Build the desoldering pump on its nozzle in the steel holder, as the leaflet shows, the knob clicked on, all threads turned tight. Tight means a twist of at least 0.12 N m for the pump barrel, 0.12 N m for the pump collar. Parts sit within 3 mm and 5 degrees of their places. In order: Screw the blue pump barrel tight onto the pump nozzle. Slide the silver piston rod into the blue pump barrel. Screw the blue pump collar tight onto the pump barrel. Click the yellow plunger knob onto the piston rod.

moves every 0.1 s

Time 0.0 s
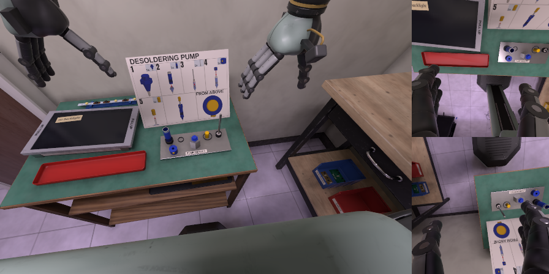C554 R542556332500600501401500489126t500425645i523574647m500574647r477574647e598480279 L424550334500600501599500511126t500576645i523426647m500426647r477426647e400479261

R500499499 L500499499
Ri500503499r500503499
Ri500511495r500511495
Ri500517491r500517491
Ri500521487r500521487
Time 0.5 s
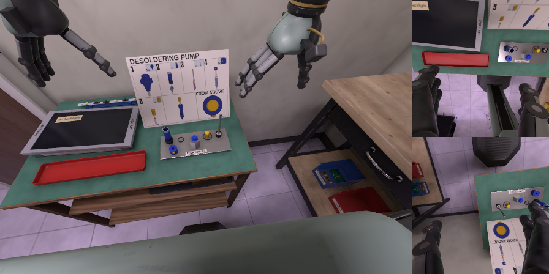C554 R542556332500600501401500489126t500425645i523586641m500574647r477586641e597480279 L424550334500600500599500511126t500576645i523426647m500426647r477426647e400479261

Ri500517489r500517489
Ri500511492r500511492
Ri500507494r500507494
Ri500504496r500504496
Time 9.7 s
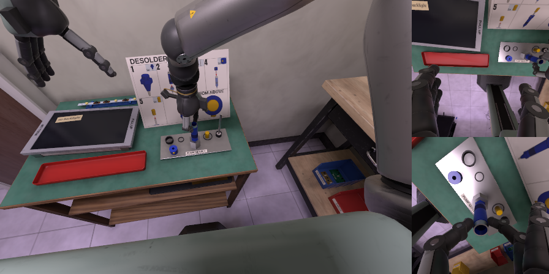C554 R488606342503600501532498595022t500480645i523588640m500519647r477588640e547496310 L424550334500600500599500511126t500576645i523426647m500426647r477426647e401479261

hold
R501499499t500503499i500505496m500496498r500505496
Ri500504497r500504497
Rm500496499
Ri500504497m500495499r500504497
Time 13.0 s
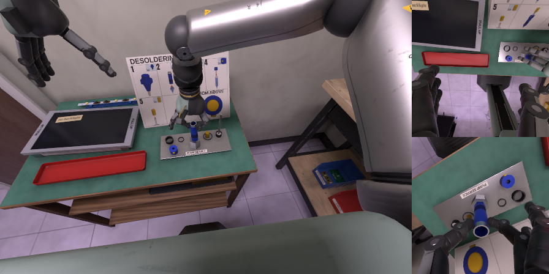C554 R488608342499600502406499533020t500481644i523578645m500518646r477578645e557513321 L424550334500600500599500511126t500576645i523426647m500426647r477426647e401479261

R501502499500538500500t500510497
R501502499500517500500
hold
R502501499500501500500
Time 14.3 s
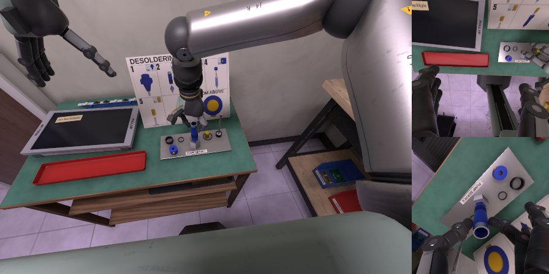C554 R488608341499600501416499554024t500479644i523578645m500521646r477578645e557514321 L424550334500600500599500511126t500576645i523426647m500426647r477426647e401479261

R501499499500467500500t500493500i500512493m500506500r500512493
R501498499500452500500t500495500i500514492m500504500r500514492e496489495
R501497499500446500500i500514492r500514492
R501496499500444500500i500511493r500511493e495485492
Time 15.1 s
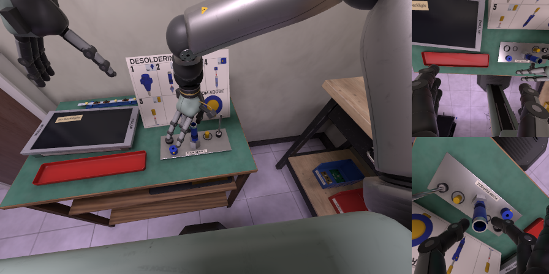C554 R488606341499600501438500421035t500473644i523601630m500525646r477601630e554503315 L424550334500600500599500511126t500576645i523426647m500426647r477426647e401479261

R501495499500444500500e492486490
R501495500500444500500i500501499r500501499e492486490
R502496499500444500500e491487490
R501496499500444500500e491487489
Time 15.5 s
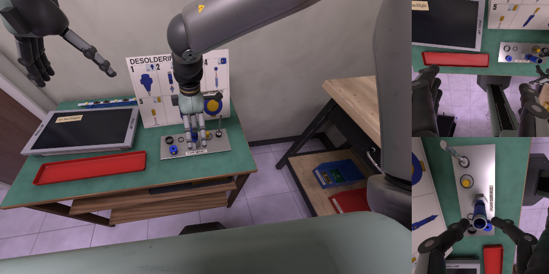C554 R488604341500600500528500404035t500473644i523602629m500525646r477602629e550496310 L424550334500600500599500511126t500576645i523426647m500426647r477426647e401479261

R501496499500444500500e494491492
R501496499500444500500e497496496
R501497499500444501500e500500501
R501498500500444501500e500500501
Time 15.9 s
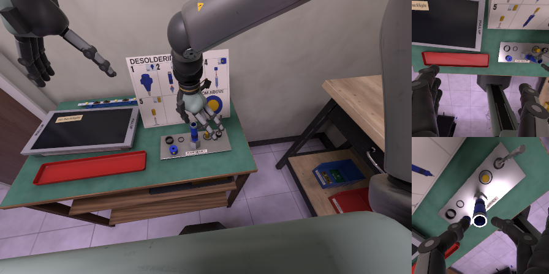C554 R488603341499600500590501456035t500473644i523603629m500525646r477603629e549493308 L424550334500600500599500511126t500576645i523426647m500426647r477426647e401479261

R502499500500443500500e499500500
R501499499500444500500e498501500
R501499499500444500500e499501500
R501499499500443501500e500501501
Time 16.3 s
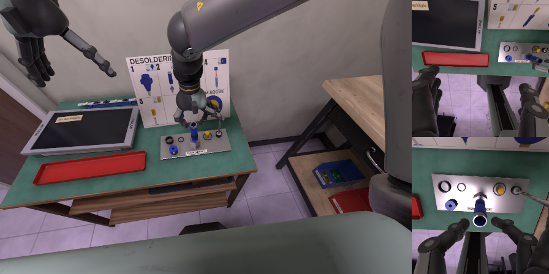C554 R488603342500600500593500538035t500473644i523603629m500525646r477603629e549493308 L424550334500600500599500511126t500576645i523426647m500426647r477426647e401479261

R501500499500444501500e500502501
R501504499500449500500e498504503
R501510499500457500500
R501509499500472500500
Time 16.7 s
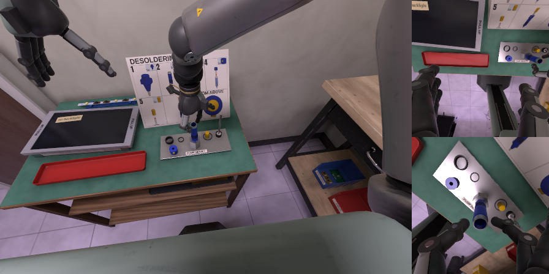C554 R488606342500600500547500588035t500473644i523603629m500525646r477603629e548494308 L424550334500600500599500511126t500576645i523426647m500426647r477426647e401479261

R501505498501488500500
hold
R501499499
hold
Rt500503500m500497500
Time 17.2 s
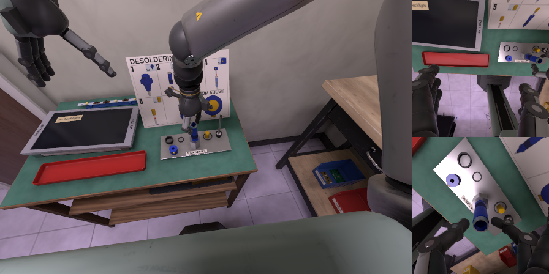C554 R488607341500600501542499591035t500473644i523603629m500525646r477603629e547494308 L424550334500600500599500511126t500576645i523426647m500426647r477426647e400479261

R501499500t500504500m500496500
hold
Rt500504500m500496500
Rt500504501m500496501
hold
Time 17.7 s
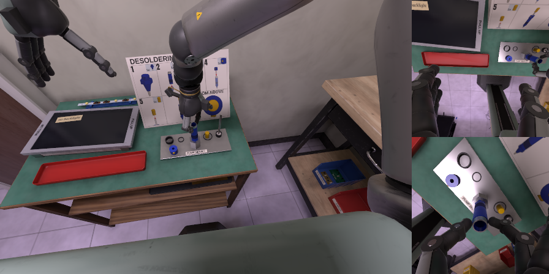C554 R488606342500600501542499591025t500478645i523603629m500520647r477603629e547494308 L424550334500600500599500511126t500576645i523426647m500426647r477426647e401479261

Rt500505498i500499501m500491497r500499501
Rt500514494i500495504m500477490r500495504
R500500499500513500500t500518492i500494505m500472486r500494505
R500500499500534501500t500515494i500494505m500477490r500494505
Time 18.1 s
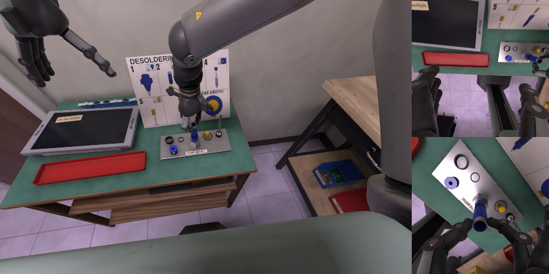C554 R488607342500600501555499583021t500480644i523598633m500518646r477598633e547494309 L424550334500600500599500511126t500576645i523426647m500426647r477426647e401479261

R500500499500550501500i500494505r500494505
R500500499500555500500i500494505m500478491r500494505
R500500498500557500500t500514495i500493505r500493505
R499500498500558500500i500493504m500479491r500493504
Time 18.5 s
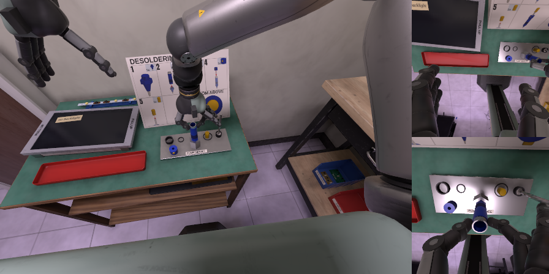C554 R488607341499600501599500516021t500480644i523591638m500518646r477591638e551500313 L424550334500600500599500511126t500576645i523426647m500426647r477426647e400479261

R500500499500558500500i500493504m500479492r500493504e505514509
R500500500500558500500i500493504r500493504
R500500500500558501500i500493504r500493504
R500500500500558501500
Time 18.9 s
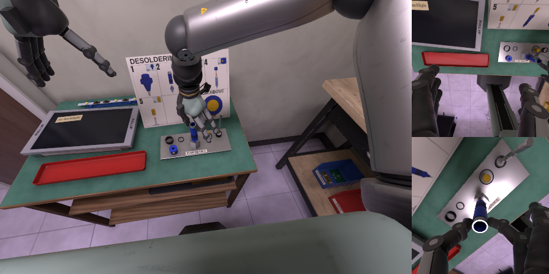C554 R488607342499600501577501436021t500480644i523583643m500518646r477583643e554506317 L424549334500600500599500511126t500576645i523426647m500426647r477426647e401479261

R500500500500558500500i500495502r500495502e502513507
R500500500500558500500
R500500500500559500500t500513495i500497501m500480492r500497501
R501500500500558500500e501508504
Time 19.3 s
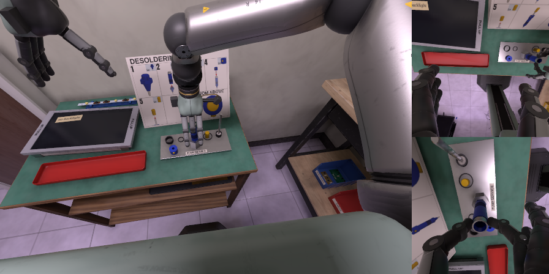C554 R488607342499600500501500400021t500480644i523578645m500518646r477578645e556512320 L424549334500600500599500511126t500576645i523426647m500426647r477426647e401479261

R502500500500558500500e499502501
R502500500500559500500e499500500
R502500500500559500500e499502501
R502500500500558500500e499500500
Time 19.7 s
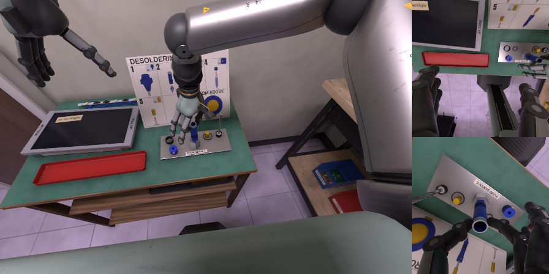C554 R488607342499600501424500435021t500480644i523578645m500518646r477578645e556512321 L424550334500600500599500511126t500576645i523426647m500426647r477426647e401479261

R502500499500558500500e500500500
R502500499500558500500e500501500
R502500499500557500500e500502501
R502500498500553500500
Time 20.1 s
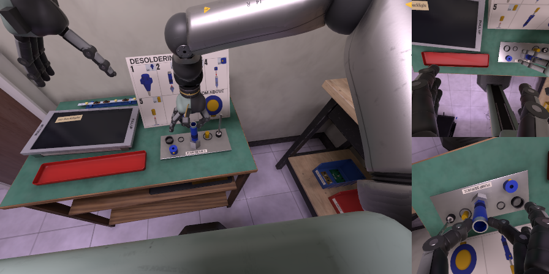C554 R488607342499600501401499513021t500480644i523578645m500518646r477578645e556512320 L424550334500600500599500511126t500576645i523426647m500426647r477426647e401479261

R502500498500538500500
R501500499500517500500e500502501
hold
hold
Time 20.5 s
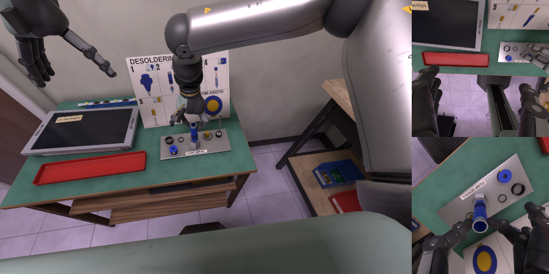C554 R488607342499600501407499537021t500480644i523578645m500518646r477578645e557513321 L424550334500600500599500511126t500576645i523426647m500426647r477426647e400479261

Rt500512496m500481493
Rt500506498m500491497
R501500499500499500500t500499500m500499500
Rm500501500
Rt500499500
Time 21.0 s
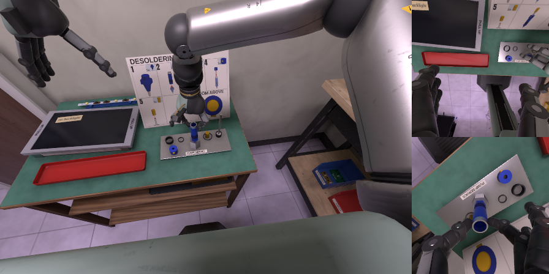C554 R488607342500600501407499536024t500478644i523578645m500520646r477578645e557513321 L424550334500600500599500511126t500576645i523426647m500426647r477426647e400479261

Rm500501500
R501500499500497500500t500499500m500501500
R501499499500480500500t500495500m500504500
R501498499500461500500m500504500
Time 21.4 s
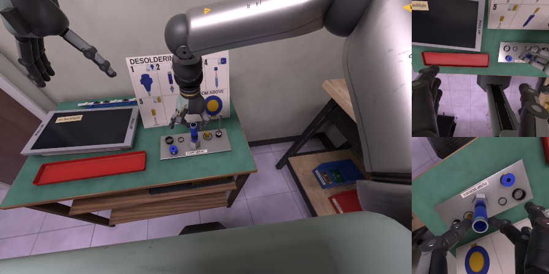C554 R489607342500600501401500517029t500476644i523578645m500522646r477578645e557513321 L424550334500600500599500511126t500576645i523426647m500426647r477426647e400479261

R501498499500450500500i500506497m500504500r500506497e497488494
R501497499500448501500i500515492r500515492
R501497499500447500500i500517490r500517490
R501497499500446500500i500516490m500501500r500516490e494487493
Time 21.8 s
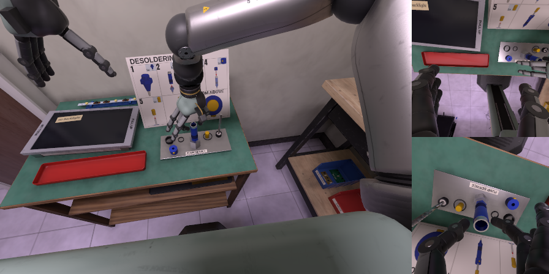C554 R488606342500600501418500442034t500473644i523592637m500525646r477592637e555508318 L424550334500600500599500511126t500576645i523426647m500426647r477426647e400479261

R500497499500446500500i500511492r500511492
R501496498500446500500i500507494r500507494
R501496498500446500500i500504497r500503497e493486491
R501496498500446500500r500503497e492485489
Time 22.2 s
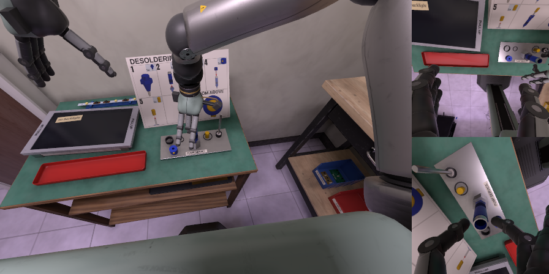C554 R488605342500600501485500401035t500473644i523601630m500526646r477598633e553501314 L424550334500600500599500511126t500576645i523426647m500426647r477426647e400479261

R501496499500447500500e492486490
R501496499500446501500i500501499r500504496e492487490
R501497499500446501500r500504496
R501497499500446500500
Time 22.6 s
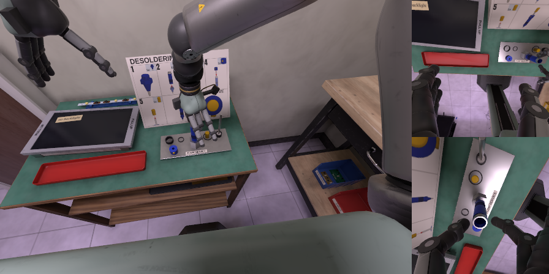C554 R488604342499600500562501421035t500473644i523603629m500526646r477599633e550495310 L424550334500600500599500511126t500576645i523426647m500426647r477426647e401479261

R501497499500446500500r500504496e495496496
R501498499500446500500e500501501
R501499499500447501500
R501499499500447501500e500501501
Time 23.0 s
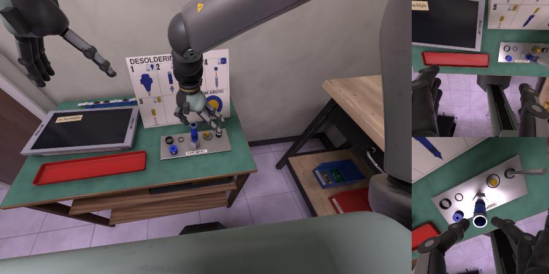C554 R488604342499600500599501489035t500473644i523603629m500526646r477599633e549493308 L424550334500600500599500511126t500576645i523426647m500426647r477426647e401479261

R501499499501446500500r500504496e500502501
R501499499501445500500e499502501
R501499499500446500500e499502501
R501500499500448500500e498501501
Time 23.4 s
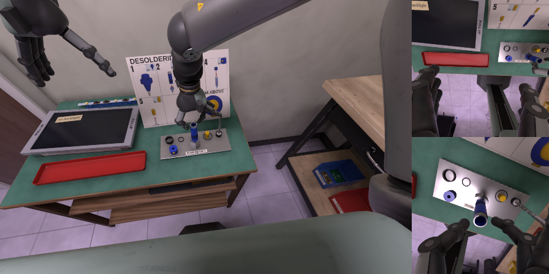C554 R488603342500600501582500557035t500473644i523603629m500526646r477598633e549493308 L424549334500600500599500511126t500576645i523426647m500426647r477426647e401479261

R501506500500455500500r500504496
R501511499500465500500
R501508499500480500500
hold
